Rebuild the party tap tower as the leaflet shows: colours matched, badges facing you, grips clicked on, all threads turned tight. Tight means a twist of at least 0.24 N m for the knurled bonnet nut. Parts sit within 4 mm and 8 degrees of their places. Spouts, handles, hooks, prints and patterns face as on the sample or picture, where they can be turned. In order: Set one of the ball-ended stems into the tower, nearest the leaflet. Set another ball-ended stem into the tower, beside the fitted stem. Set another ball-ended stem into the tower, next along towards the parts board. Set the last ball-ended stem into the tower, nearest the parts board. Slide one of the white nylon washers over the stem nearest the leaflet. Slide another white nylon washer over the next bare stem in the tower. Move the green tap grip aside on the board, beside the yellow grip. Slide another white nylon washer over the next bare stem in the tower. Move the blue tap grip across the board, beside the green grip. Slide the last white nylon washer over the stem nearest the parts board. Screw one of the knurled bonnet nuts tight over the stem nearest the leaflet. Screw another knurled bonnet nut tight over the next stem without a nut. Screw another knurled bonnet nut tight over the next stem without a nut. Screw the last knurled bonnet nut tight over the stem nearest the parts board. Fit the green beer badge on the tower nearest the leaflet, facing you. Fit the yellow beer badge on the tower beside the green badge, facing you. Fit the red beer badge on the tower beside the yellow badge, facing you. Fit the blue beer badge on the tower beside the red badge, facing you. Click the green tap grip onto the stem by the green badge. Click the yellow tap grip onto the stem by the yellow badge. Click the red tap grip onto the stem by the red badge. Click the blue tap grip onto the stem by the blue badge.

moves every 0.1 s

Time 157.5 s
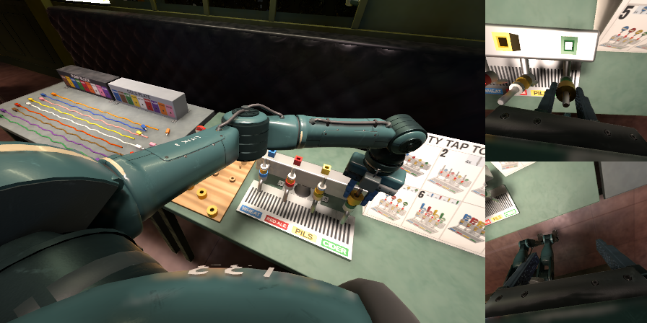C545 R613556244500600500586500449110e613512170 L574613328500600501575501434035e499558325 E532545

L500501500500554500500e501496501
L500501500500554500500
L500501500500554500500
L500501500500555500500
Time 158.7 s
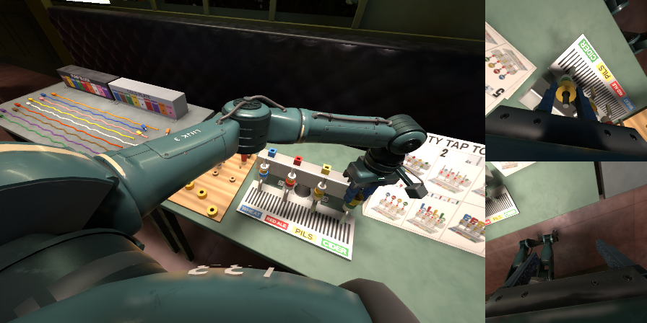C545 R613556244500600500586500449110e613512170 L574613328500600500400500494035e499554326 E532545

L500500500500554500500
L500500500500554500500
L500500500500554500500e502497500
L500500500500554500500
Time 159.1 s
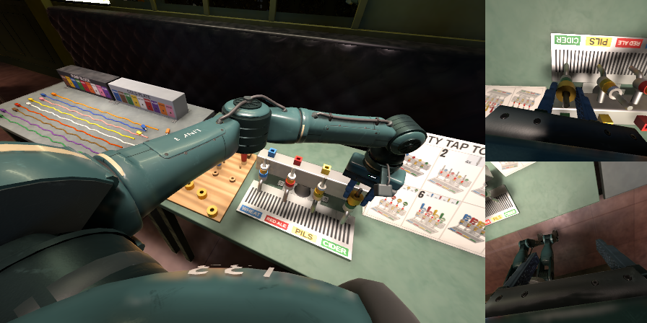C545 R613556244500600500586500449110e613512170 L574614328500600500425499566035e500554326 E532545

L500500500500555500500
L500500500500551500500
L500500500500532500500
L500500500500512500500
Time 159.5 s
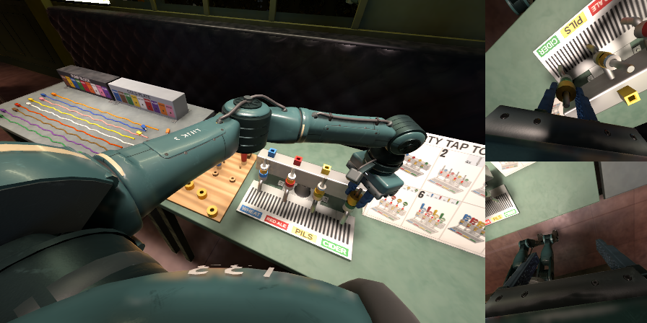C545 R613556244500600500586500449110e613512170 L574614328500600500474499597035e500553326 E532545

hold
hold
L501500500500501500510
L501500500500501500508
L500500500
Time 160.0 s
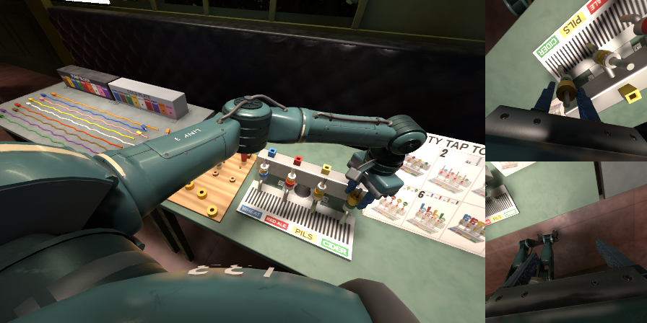C545 R613556244500600500586500449110e613512170 L575614328500600500475500597042e500553326 E532545

hold
L500500500500496500500e499495501
L500500500500477500500
L500500500500456500500
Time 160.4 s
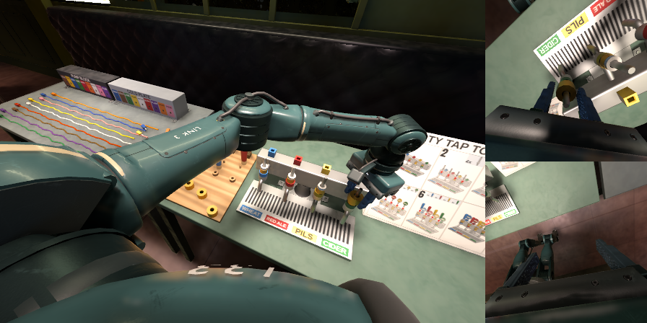C545 R613555244500600500586500449110e613512170 L574613328500600501463499593043e500552326 E532545

L500500500500446500500
L500500500500444500500
L500500500500443500500e500500500
L500500500500443500500
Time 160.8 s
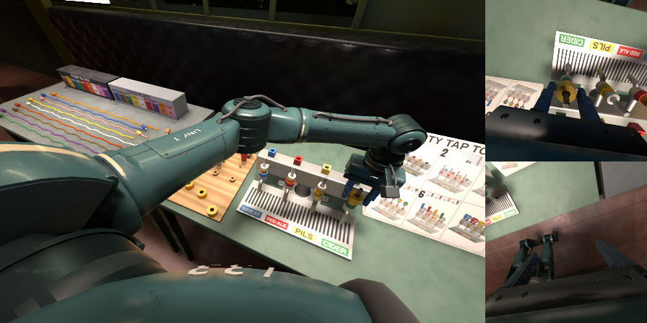C545 R613555244500600500586500449110e613512170 L574614328500600500407500538043e500553326 E532545

L500500500500443500500
L500501500500444500500
L500500500500444500500e500500500
L500500500500443500500
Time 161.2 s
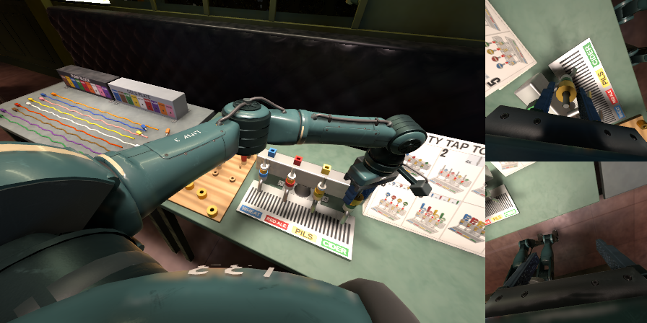C545 R613556244500600500586500449110e613512170 L574614328500600501409500458043e499554326 E532545

L500500500500443500500
L500500500500444500500
L500500500500444500500
L500500500500444500500e500500500
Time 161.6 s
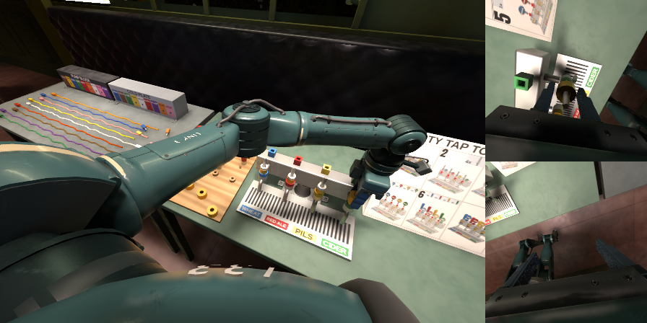C545 R613556244500600500586500449110e613512170 L574614328500600501470501405043e499556325 E532545

L500500500500443500500
L500499500500443500500
L500500500500444500500
L500500500500444500500
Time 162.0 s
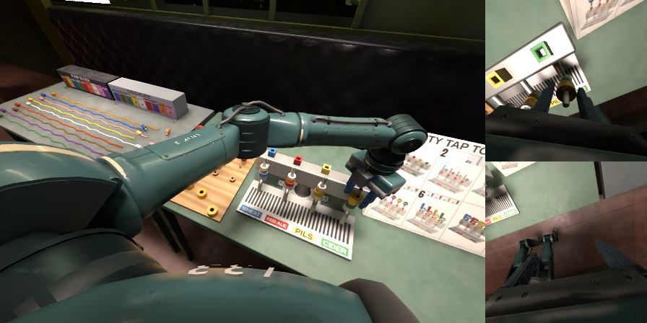C545 R613555244500600500586500449110e613512170 L574613328500600501549501413043e499557325 E532545

L500501500500443500500e500502499
L500500500500443500500
L500500500500444500500
L500500500500444500500
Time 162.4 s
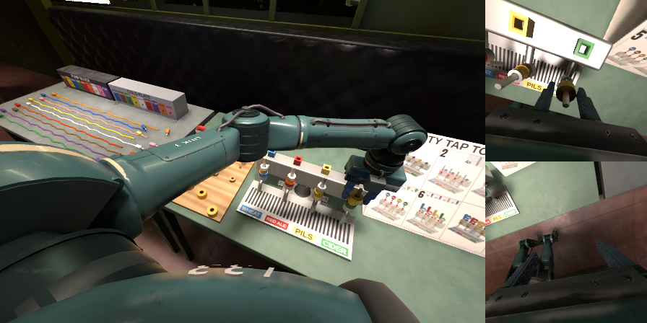C545 R613556244500600500586500449110e613512170 L574614328499600501597501477043e500558324 E532545

L500500500500444499500e500504500
L500500500500444500500
L500500500500443500500
L500500500500443500500e500503499
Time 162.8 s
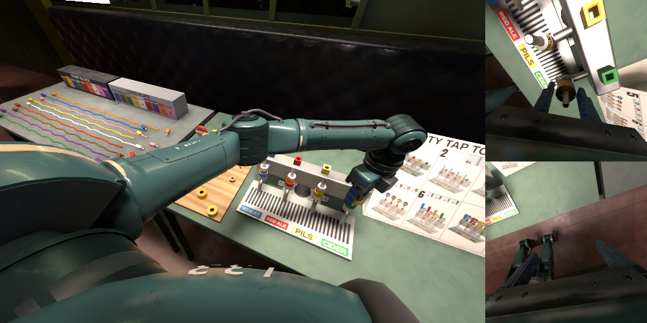C545 R613556244500600500586500449110e613512170 L575614328499600500583500556043e500560324 E532545

L500500500500444500500
L500500500500447500500
L500501499500466500500
hold
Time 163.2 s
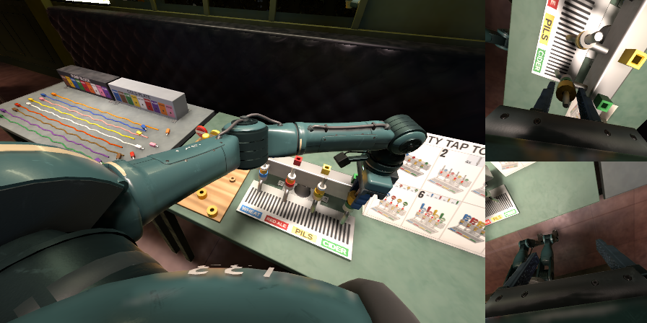C545 R613556244500600500586500449110e613512170 L574614328500600500528500596043e500562323 E532545

L500500500501498500500
L500500501501500500481
hold
hold
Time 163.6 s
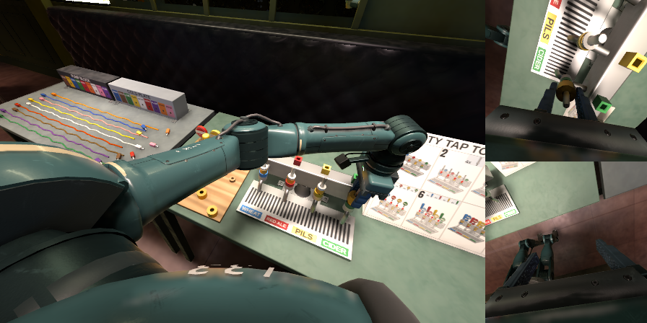C545 R613556244500600500586500449110e613512170 L574614328499600501527499596035e500562323 E532545

hold
L500500500500504500500
L500500500500523500500
L500500500500544500500e499494503
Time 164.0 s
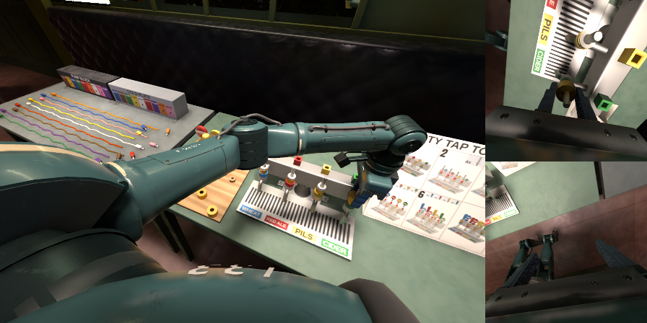C545 R613556244500600500586500449110e613512170 L574614328500600501539499592034e500562323 E532545

L500500500500555500500
L500500500500557500500
L500499500500557500500
L500499500500556500500e500494502
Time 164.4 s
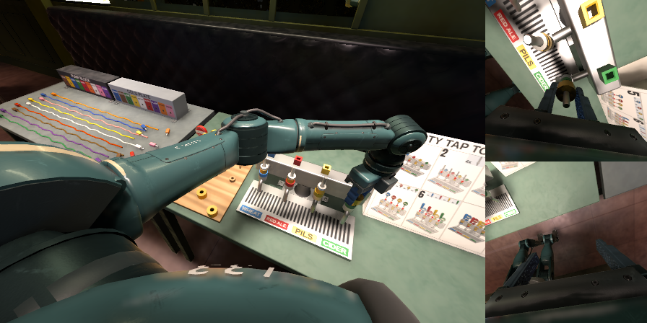C545 R613556244500600500586500449110e613512170 L574614328500600501594500535034e499560324 E532545

L500499500500556500500
L500499500500557501500
L500499500500557501500
L500499500500557501500e501492501
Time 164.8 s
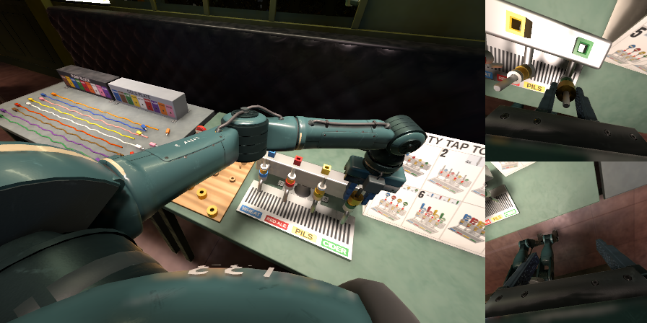C545 R613556244500600500586500449110e613512170 L574614328500600501589500455034e499558325 E532545

L500499500500557501500
L500499500500557501500
L500499500500557500500
L500499500500557500500
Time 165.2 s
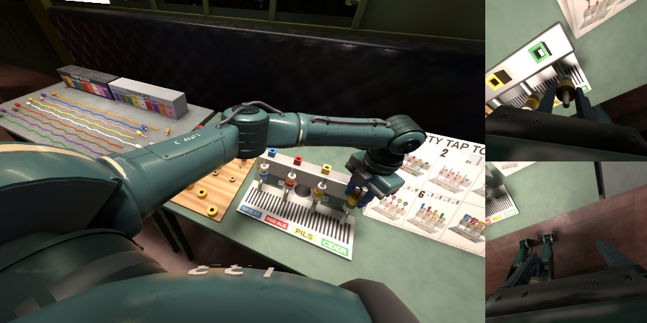C545 R613556244500600500586500449110e613512170 L574614328500600500527500404034e499557325 E532545

L500499500501557500500
L500499500501557500500e502494501
L500499500501557500500
L500499500501557500500
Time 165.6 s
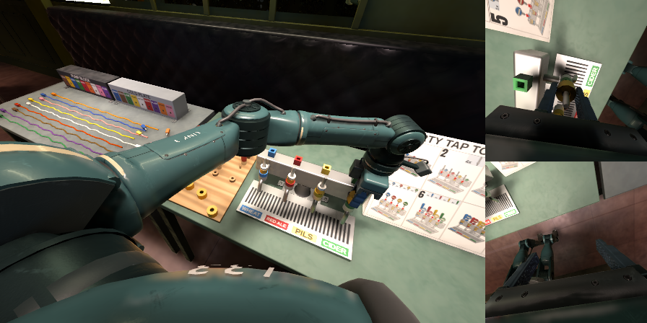C545 R613556244500600500586500449110e613512170 L574614328500600500448500415034e499555325 E532545

L500499500501557500500
L500499500500557500500
L500499500500557500500e500493501
L500499500500557500500
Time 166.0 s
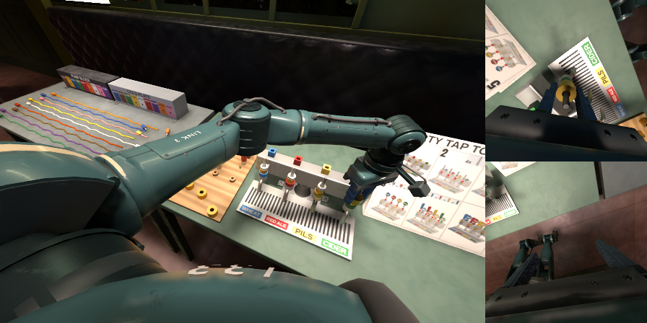C545 R613556244500600500586500449110e613512170 L574614328499600500402499481034e500554325 E532545

L500499500500557500500
L500498500500557500500
L500498500500557500500
L500498500500557500500
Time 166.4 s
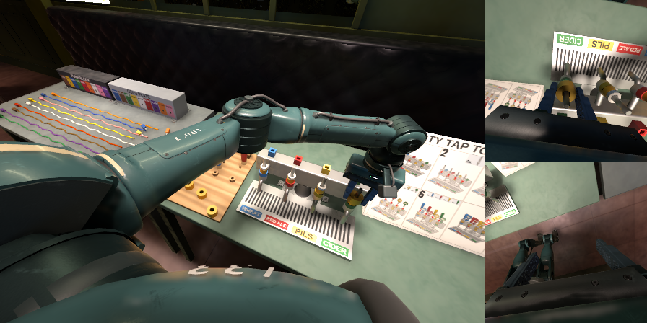C545 R613555244500600500586500449110e613512169 L574614328499600501420499560034e500553325 E532545

L500498500500557500500e499494501
L500498500500553500500
L500498500500534500500
L500498500500513500500
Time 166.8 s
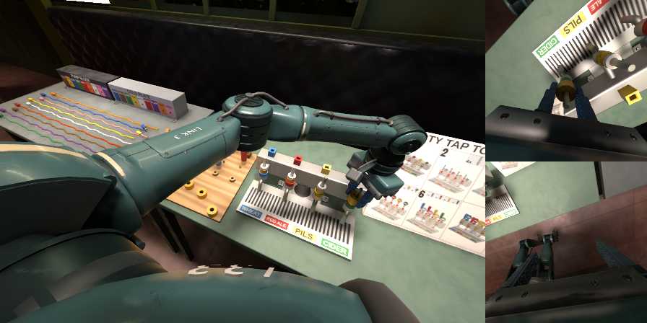C545 R613555244500600500586500449110e613512170 L574614328499600501477499597034e500552326 E532545

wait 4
L500497500
L500496500
hold
hold
L500496500500500500510
L500496500500500500508
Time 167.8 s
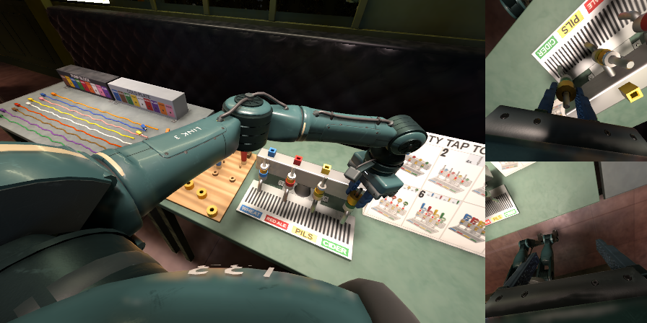C545 R613555244500600500586500449110e613512169 L574614328499600501479499598036e500552326 E532545

hold
hold
L499502500500488500500
L499501500500466500500
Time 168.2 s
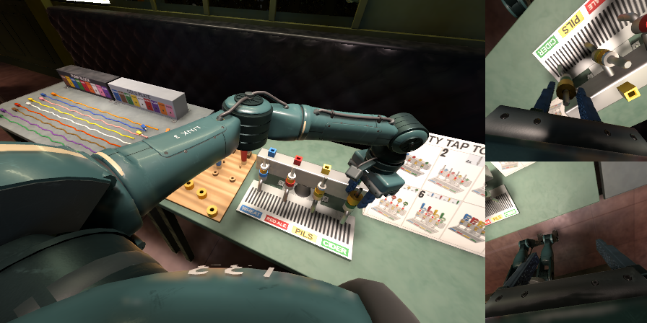C545 R613555244500600500586500449110e613512170 L574613328500600501473499596042e500552326 E532545

L500500500500450500500
L500500500500444500500e501501499
L500501499500444500500
L500501500500444500500
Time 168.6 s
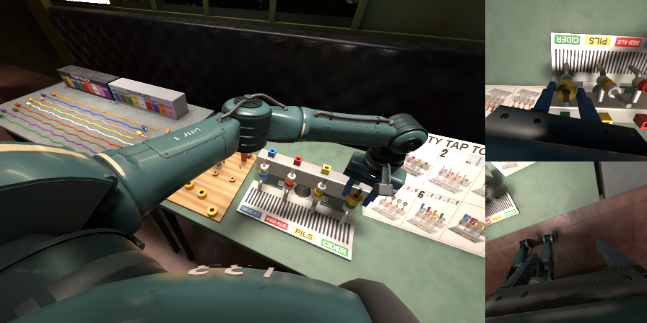C545 R613556244500600500586500449110e613512170 L574613328500600501414499551042e500553326 E532545

L500501500500443500500e499501500
L500499500500443500500
L500499500500443500500
L500500500500444500500
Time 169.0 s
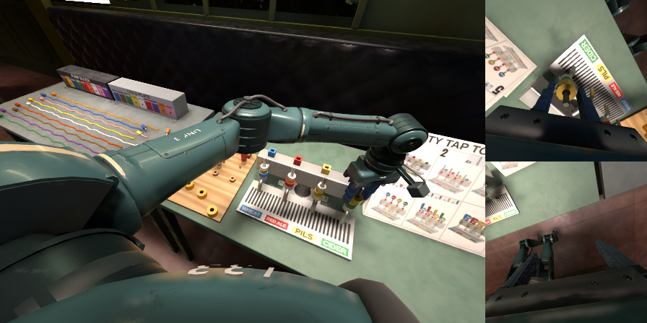C545 R613556244500600500586500449110e613512170 L574613328499600501404500471042e500554326 E532545

L500500500500444500500e499501500
L500500500500443500500
L500500500500443500500
L500500500500444500500
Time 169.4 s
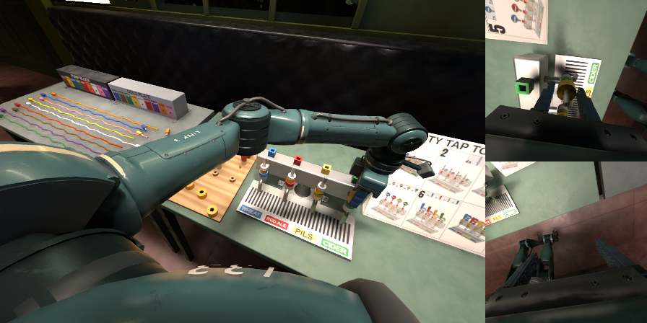C545 R613555244500600500586500449110e613512170 L574613329500600501457500410042e500555325 E532545

L500500500500444500500e499500500
L500500500500443500500
L500500500500443500500
L500500500500444500500
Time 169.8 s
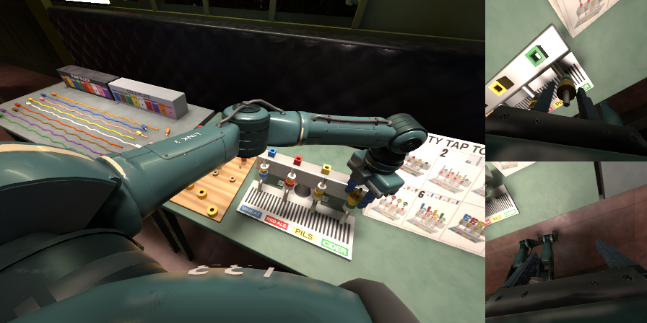C545 R613556244500600500586500449110e613512170 L574613329500600501536501407042e499556325 E532545

L500500500500444500500e499501500
L499500500500444500500
L500500500500443500500
L500500500500443500500
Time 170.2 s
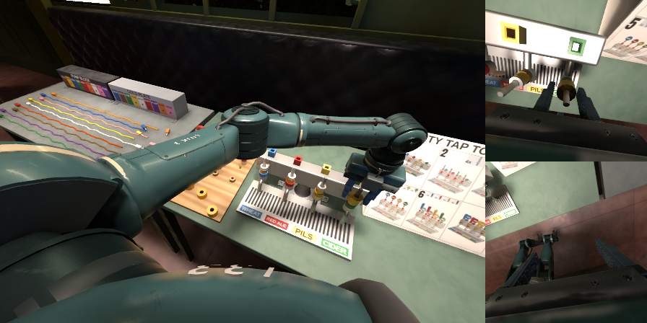C545 R613556244500600500586500449110e613512170 L574613329500600501593501463042e499557325 E532545

L500500500500444500500
L500500500500444500500e501503499
L500501500500444500500
L500500500500444500500
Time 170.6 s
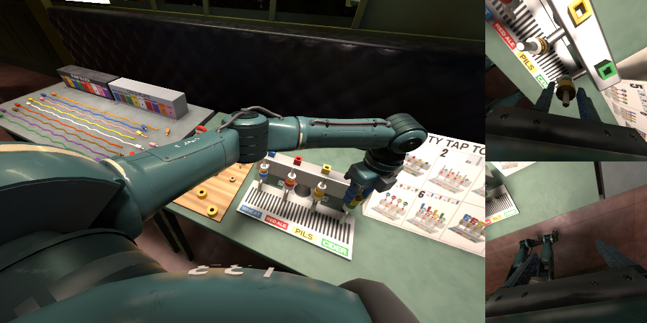C545 R613556244500600500586500449110e613512170 L574613329500600500590500543042e499559324 E532545

L500500499500444500500e500504499
L500500500501443500500
L500500500501455500500
L500500500500478500500
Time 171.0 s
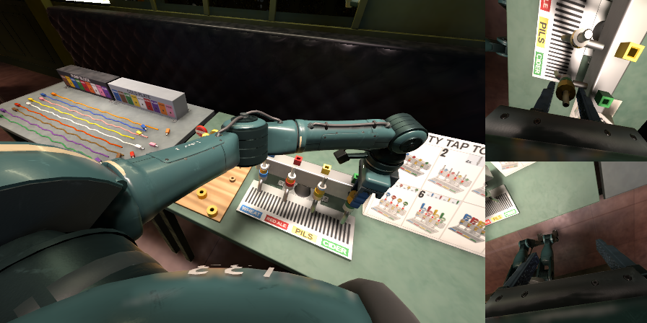C545 R613555244500600500586500449110e613512170 L574613328499600501535499594042e499561324 E532545

L500500500500494500500
hold
L500500500500500500481
hold
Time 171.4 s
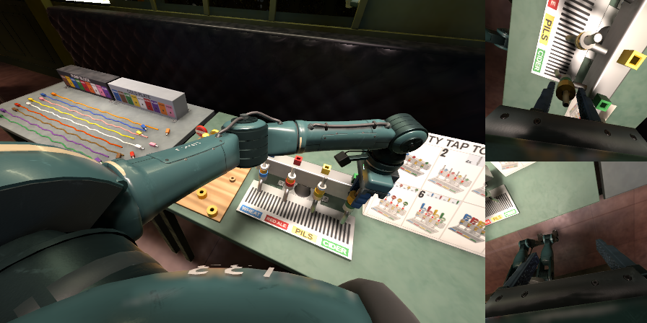C545 R613555244500600500586500449110e613512170 L574613328499600501530499595041e499561324 E532545

hold
hold
hold
hold
L500500500500513500500
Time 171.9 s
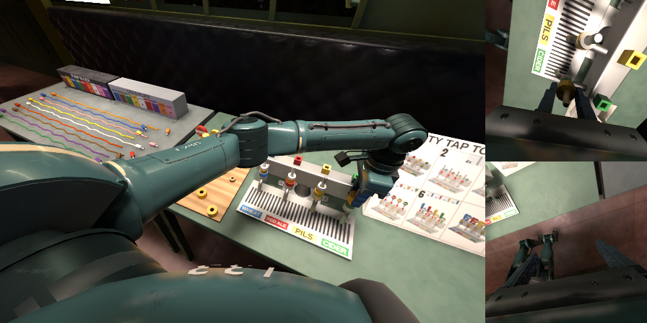C545 R613555244500600500586500449110e613512170 L574613328499600501530500595034e500561324 E532545

L500500500500534500500
L500500500500550500500e499492503
L500500500500555500500
L500500500500556500500
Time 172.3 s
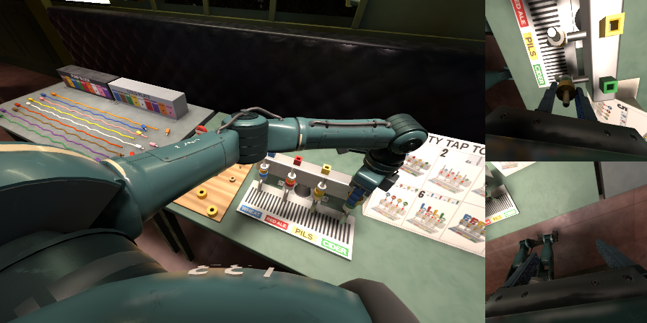C545 R613556244500600500586500449110e613512170 L574613328499600501580500560034e499559324 E532545

L500500500500556500500
L500500500500556500500
L500500500500556500500
L500499500500556500500e500493502
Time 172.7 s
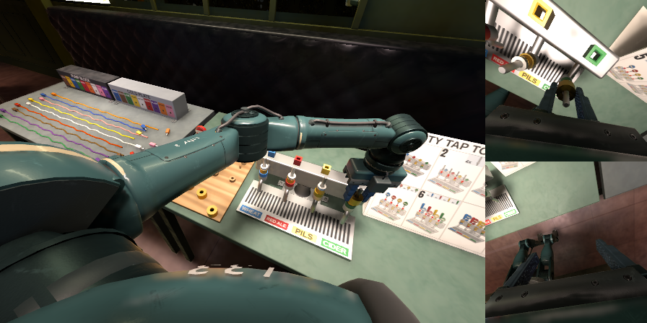C545 R613556244500600500586500449110e613512170 L574613328500600501598500483034e499558325 E532545

L500499500500556500500
L500499500500556500500
L500499500500556501500
L499499500500556501500
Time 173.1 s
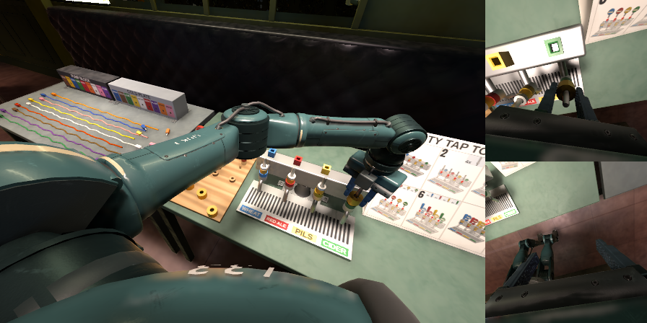C545 R613556244500600500586500449110e613512170 L574613328500600501555501416034e499557325 E532545

L499499500500556501500e501494501
L499499500500556501500
L499499500500557501500
L499499500500557501500
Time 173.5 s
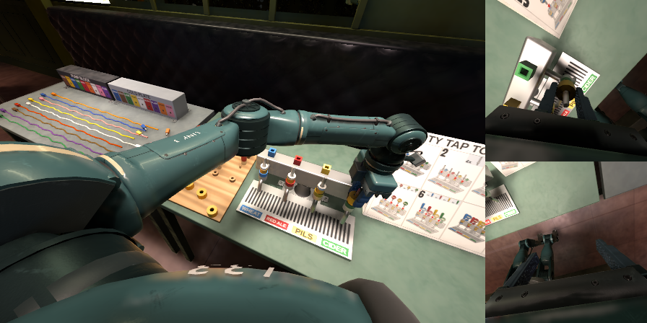C545 R613555244500600500586500449110e613512170 L574613328500600500476500403034e499555325 E532545

L499499500500556501500
L499499500500555500500e502494501
L499499500500556500500
L500499501501544500500
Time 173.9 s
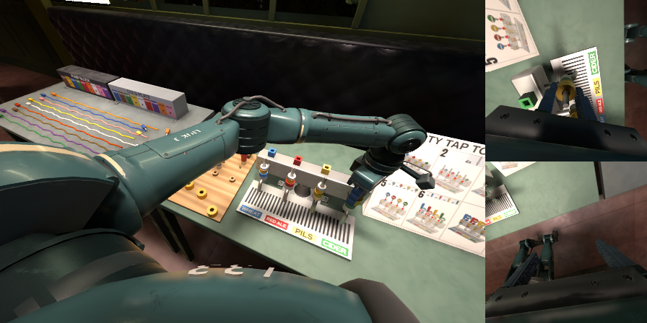C545 R613556244500600500586500449110e613512170 L574613328500600500413500451034e499554326 E532545

L500499501501522500500
L500499501501506500500
hold
hold
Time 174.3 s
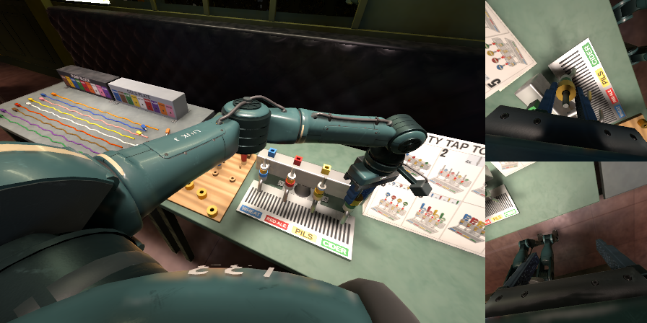C545 R613556244500600500586500449110e613512170 L574613328500600500405500469034e499554326 E532545

L500499501501522500500
L500499501501544500500
L500499501501554500500
L500499501501551500500e500494501
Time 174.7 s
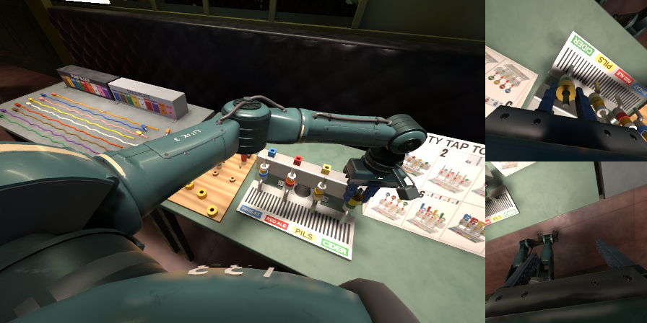C545 R613556244500600500586500449110e613512170 L574613328500600500402500519034e499554326 E532545

L500499501501533500500
hold
L500499501501502500500
hold
